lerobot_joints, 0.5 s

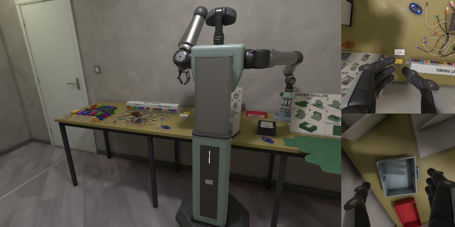R joints 89 44 -124 54 -62 19 -57, 598 -495 97, -2 0 -100, -95 32 2, 126, tips 0 -74 144, 23 72 146, 0 72 147, -23 71 147. L joints 153 -16 146 133 31 27 80, 399 332 334, 1 1 -100, -1 100 1, 15, tips 0 17 144, 23 -15 146, 0 -16 146, -23 -15 146. Torso joints 832. Base. Camera -1278 -198 659, 88 35 -32, 35 -93 -4
{"right_j1.pos": 89.1, "right_j2.pos": 44.2, "right_j3.pos": -123.6, "right_j4.pos": 53.6, "right_j5.pos": -61.7, "right_j6.pos": 19.2, "right_j7.pos": -57.2, "right_grip.pos": 100, "right_thumb_x.pos": 0.0, "right_thumb_y.pos": -73.6, "right_thumb_z.pos": 144.5, "right_index_x.pos": 23.0, "right_index_y.pos": 71.5, "right_index_z.pos": 146.3, "right_middle_x.pos": 0.0, "right_middle_y.pos": 71.9, "right_middle_z.pos": 147.1, "right_ring_x.pos": -23.0, "right_ring_y.pos": 71.2, "right_ring_z.pos": 147.1, "left_j1.pos": 152.9, "left_j2.pos": -16.1, "left_j3.pos": 146.1, "left_j4.pos": 133.1, "left_j5.pos": 30.8, "left_j6.pos": 26.8, "left_j7.pos": 79.9, "left_grip.pos": 12, "left_thumb_x.pos": 0.0, "left_thumb_y.pos": 17.5, "left_thumb_z.pos": 144.4, "left_index_x.pos": 23.0, "left_index_y.pos": -15.2, "left_index_z.pos": 146.3, "left_middle_x.pos": 0.0, "left_middle_y.pos": -15.6, "left_middle_z.pos": 146.2, "left_ring_x.pos": -23.0, "left_ring_y.pos": -15.3, "left_ring_z.pos": 146.3, "t1.pos": 831.6, "forward.pos": 0.0, "left.pos": 0.0, "turn_left.pos": 0.0}

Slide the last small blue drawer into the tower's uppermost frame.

{"right_j1.pos": 87.2, "right_j2.pos": 43.3, "right_j3.pos": -124.2, "right_j4.pos": 52.1, "right_j5.pos": -59.2, "right_j6.pos": 19.4, "right_j7.pos": -59.9, "right_grip.pos": 100, "right_thumb_x.pos": 0.0, "right_thumb_y.pos": -73.6, "right_thumb_z.pos": 144.4, "right_index_x.pos": 23.0, "right_index_y.pos": 71.8, "right_index_z.pos": 146.8, "right_middle_x.pos": 0.0, "right_middle_y.pos": 71.8, "right_middle_z.pos": 147.1, "right_ring_x.pos": -23.0, "right_ring_y.pos": 71.5, "right_ring_z.pos": 147.0, "left_j1.pos": 152.8, "left_j2.pos": -16.1, "left_j3.pos": 146.1, "left_j4.pos": 133.1, "left_j5.pos": 30.8, "left_j6.pos": 26.8, "left_j7.pos": 79.9, "left_grip.pos": 13, "left_thumb_x.pos": 0.0, "left_thumb_y.pos": 17.6, "left_thumb_z.pos": 144.3, "left_index_x.pos": 23.0, "left_index_y.pos": -15.3, "left_index_z.pos": 146.3, "left_middle_x.pos": 0.0, "left_middle_y.pos": -15.7, "left_middle_z.pos": 146.1, "left_ring_x.pos": -23.0, "left_ring_y.pos": -16.1, "left_ring_z.pos": 146.4, "t1.pos": 832.1, "forward.pos": 0.0, "left.pos": 0.0, "turn_left.pos": 0.0}
